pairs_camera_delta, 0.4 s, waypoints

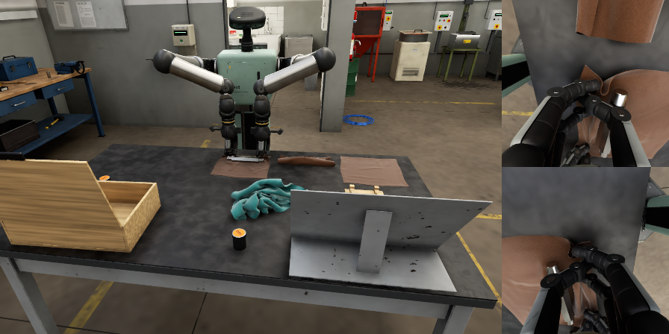R -98 -71 1537, 4 89 46, 20 -46 87, 0, tips 0 2 141, 23 -9 140, 0 10 149, -23 -10 142. L 55 -61 1512, 3 88 47, -19 47 -86, 0, tips 0 -2 139, 23 11 139, 0 -11 148, -23 11 139. Base. Camera 666, -3 -89 -46

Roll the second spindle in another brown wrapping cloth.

R: position x=-3 y=-8 z=-16 rotation rx=+0.2 ry=-0.3 rz=-0.2 thumb thumb_x=+0 thumb_y=+16 thumb_z=-10 index index_x=+0 index_y=-1 index_z=-1 middle middle_x=+0 middle_y=-21 middle_z=-9 ring ring_x=+0 ring_y=-4 ring_z=-2 | L: position x=-4 y=-7 z=-16 rotation rx=+0.0 ry=+0.0 rz=-0.1 thumb thumb_x=+0 thumb_y=-16 thumb_z=-12 index index_x=+0 index_y=+0 index_z=-1 middle middle_x=+0 middle_y=+22 middle_z=-10 ring ring_x=+0 ring_y=+0 ring_z=+0 | base forward=+0 left=+0 turn_left=+0.0
